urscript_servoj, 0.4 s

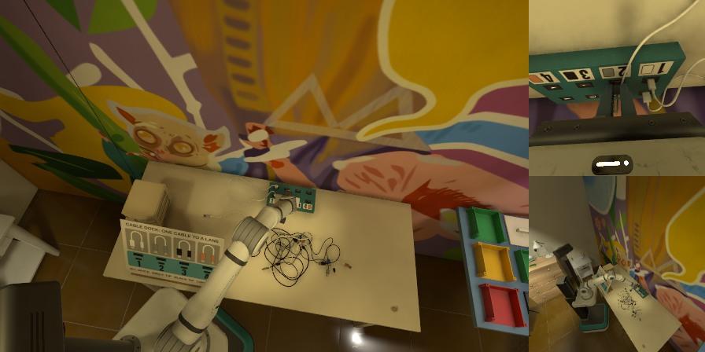R joints -3 61 78 53 18 -75, 806 93 799, 48 27 -84, -49 87 0, 10. Torso joints 511. Base. Camera 173 -166 2194, 41 26 -87, 62 -78 6
servoj([-0.0522, 1.0702, 1.3542, 0.9298, 0.3057, -1.3034])
rq_move(232)
set_torso([0.511])
set_base([0.000, 0.000, 0.0000])

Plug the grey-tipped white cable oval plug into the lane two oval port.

servoj([-0.0555, 1.0764, 1.3561, 0.9251, 0.2928, -1.2975])
rq_move(255)
set_base([0.000, 0.000, -0.0002])
